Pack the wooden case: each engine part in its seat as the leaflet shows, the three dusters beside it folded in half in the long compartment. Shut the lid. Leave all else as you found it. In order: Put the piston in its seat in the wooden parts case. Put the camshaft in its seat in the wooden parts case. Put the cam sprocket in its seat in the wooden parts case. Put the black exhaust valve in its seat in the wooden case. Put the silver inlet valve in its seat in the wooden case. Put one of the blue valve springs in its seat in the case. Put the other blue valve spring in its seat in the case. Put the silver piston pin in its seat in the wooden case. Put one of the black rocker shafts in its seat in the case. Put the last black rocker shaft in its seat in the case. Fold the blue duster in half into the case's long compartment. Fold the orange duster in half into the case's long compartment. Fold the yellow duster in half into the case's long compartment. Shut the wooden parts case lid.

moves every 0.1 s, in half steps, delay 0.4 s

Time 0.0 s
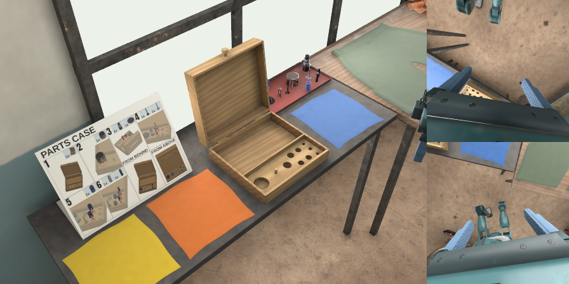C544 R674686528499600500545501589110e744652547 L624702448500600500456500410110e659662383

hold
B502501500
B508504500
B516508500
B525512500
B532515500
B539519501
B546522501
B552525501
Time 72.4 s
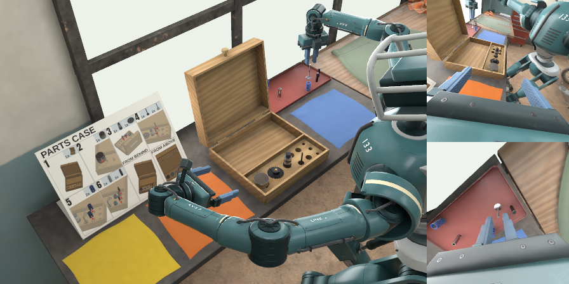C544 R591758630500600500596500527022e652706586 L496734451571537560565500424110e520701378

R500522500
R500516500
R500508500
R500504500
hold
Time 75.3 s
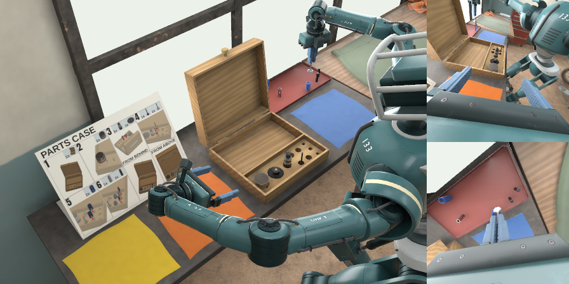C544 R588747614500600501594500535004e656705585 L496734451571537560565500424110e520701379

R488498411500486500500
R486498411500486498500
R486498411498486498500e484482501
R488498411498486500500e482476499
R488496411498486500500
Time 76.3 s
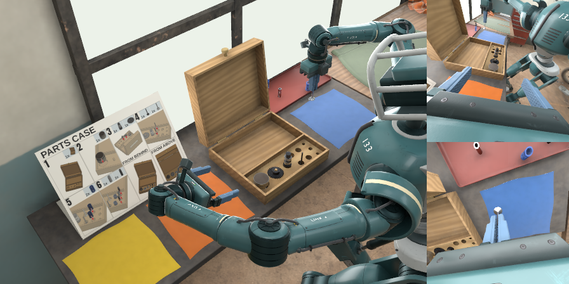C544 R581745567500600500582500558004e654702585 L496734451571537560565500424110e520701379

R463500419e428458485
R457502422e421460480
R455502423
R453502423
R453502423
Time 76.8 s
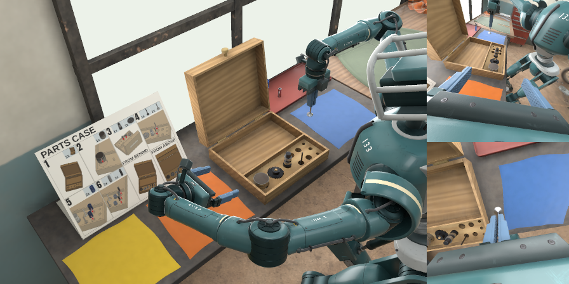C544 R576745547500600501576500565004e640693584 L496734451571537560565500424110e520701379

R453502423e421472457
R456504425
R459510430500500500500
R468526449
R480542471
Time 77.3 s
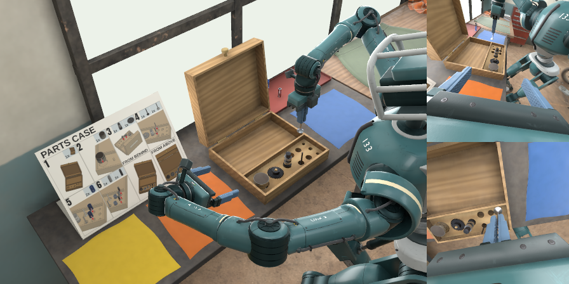C544 R563746524500600500576500565004e618684577 L496734451571537560565500424110e520701378

R494548489
R499542496
R500526500
R500512500
hold
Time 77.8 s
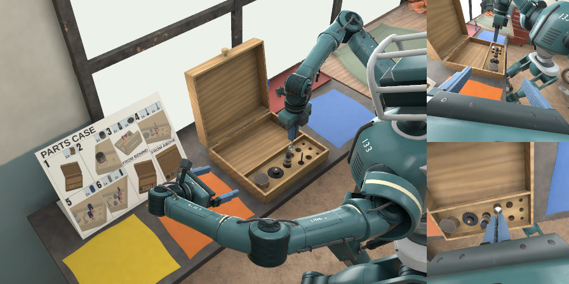C544 R555752511500600500576500565004e601682567 L496734451571537560565500424110e520701378

hold
hold
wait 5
R500502500e502494498
R500506500
R500508500
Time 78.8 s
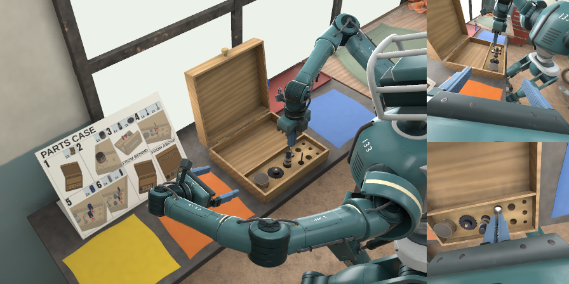C544 R555757510500600500576500565004e600685568 L496734451571537560565500424110e520701378

R500510500
R500508500
R500506500
R500504500
R500506500
R500506500
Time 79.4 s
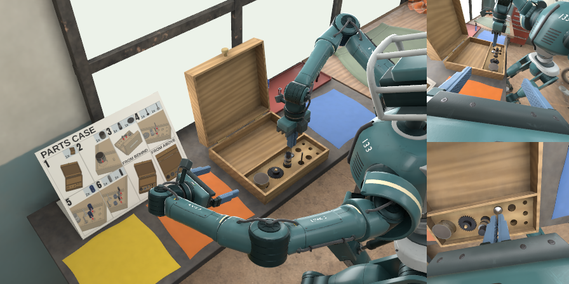C544 R555759511500600500576500565004e599685567 L496734451571537560565500424110e520701378

R500508500
R500508500
R500506500
R500506500
R500508500
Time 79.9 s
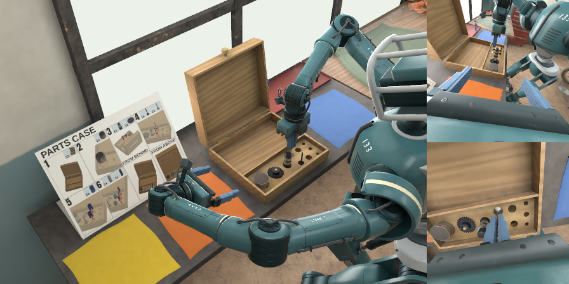C544 R554760511500600500576500565004e599686567 L496734451571537560565500424110e520701378

R502508500
R502506500
R500506500
hold
hold
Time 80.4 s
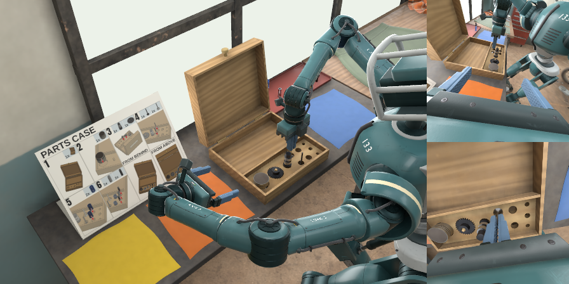C544 R554762511500600500576500565004e598686567 L496734451571537560565500424110e520701378

R500502500
R500504500
R500504500
R500500500
hold
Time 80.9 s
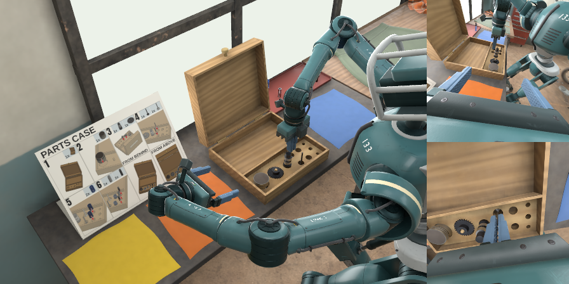C544 R555763510500600500576500565004e598687567 L496734451571537560565500424110e520701378

hold
hold
hold
hold
R500500500500500500512
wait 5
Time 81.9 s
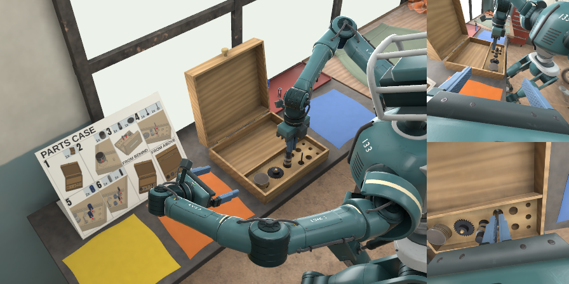C544 R555764510500600500576500565011e598687567 L496734451571537560565500424110e520701378

R500490500
R500478500
R500458502
R503444504
R509442517500502500500
R518450533500506500505
R532468553500510500500
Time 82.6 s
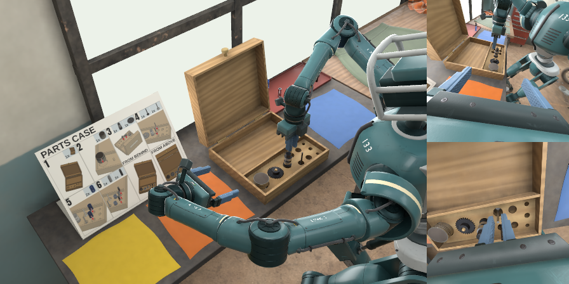C544 R555761510500600500576500565016e598686568 L496734451571537560565500424110e520701378

R543486567500514500508e574504539
R547496577500514500500e582512540
R549498578500514498511e586520539
R549498578500514498500
R547498579502514500503
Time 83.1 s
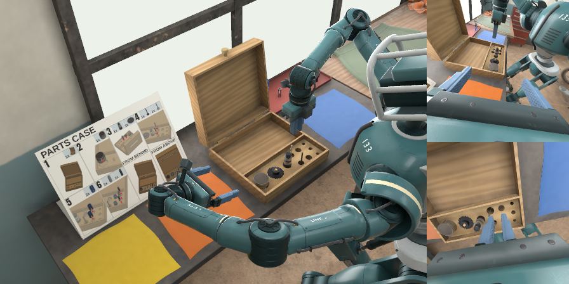C544 R560748519499600500579501561016e609683572 L496734450571537560565500424110e520701378

R547498579502514500500
R545498579502514500500
R539502580500514500500
R530504584500514498500
R522508587502514498500e553530502
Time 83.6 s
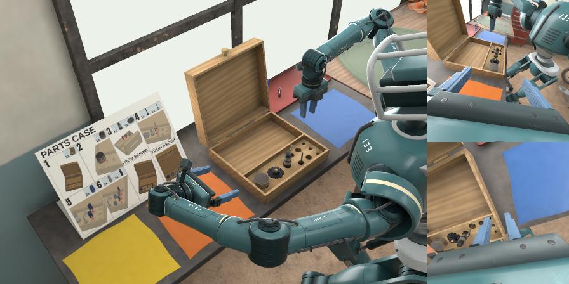C544 R573748540499600500587501550030e632689582 L496734451571537560565500424110e520701378

R514510589502512500503
R510510590502512500500
R509512592502512500500
R509512592502512500500
R509512592500512500500
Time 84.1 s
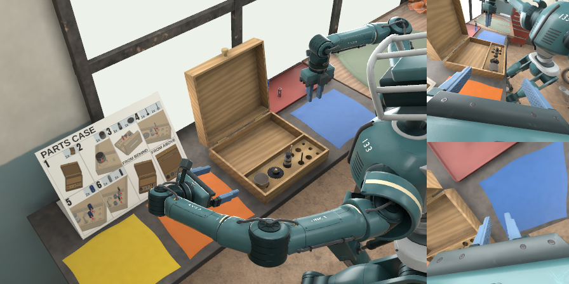C544 R581749562500600499592500539031e651700585 L496734451571537560565500424110e520701378

R511512592500512500500
R510510590502512500500
R508510590502512500500
R508514588502512500500e494498501
R507524572502508500500e494498501
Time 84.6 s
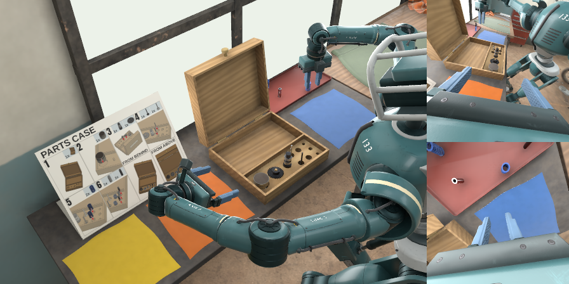C544 R584752586500600499596500528033e658707585 L496734450571537560565500424110e520701378

R503534552502506500500e494500501
R501540526e498502500
R499538508
R500526500500500502500
R500514500
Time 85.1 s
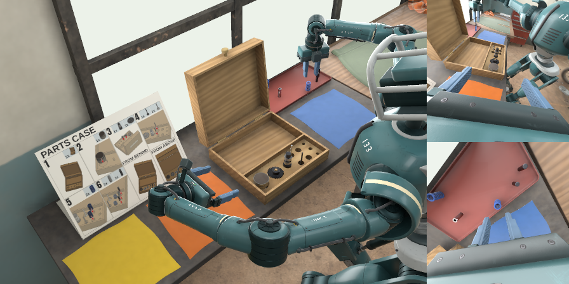C544 R587757607500600500598500519033e658708585 L496734451571537560565500424110e520701378

R500504500
hold
hold
hold
hold
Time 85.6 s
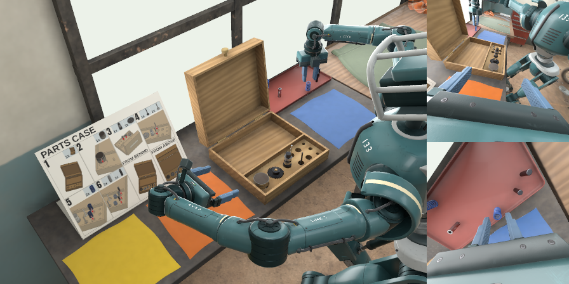C544 R587764609500600500598500518033e658709585 L496734451571537560565500424110e520701378

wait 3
R500504500
R500510500500500500497
R498520500
R498526500
R498526500
R500520498
R500512498
R500506500
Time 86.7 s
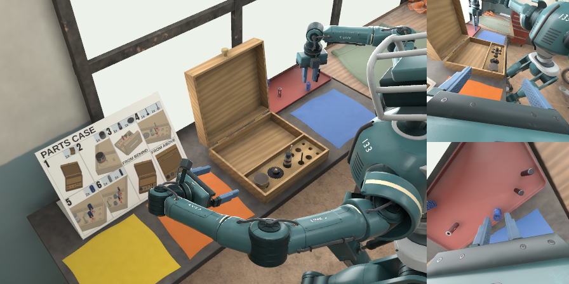C544 R587766609500600500598500518030e658709585 L496734451571537560565500424110e520701378

hold
hold
hold
R500498500500500500480
hold
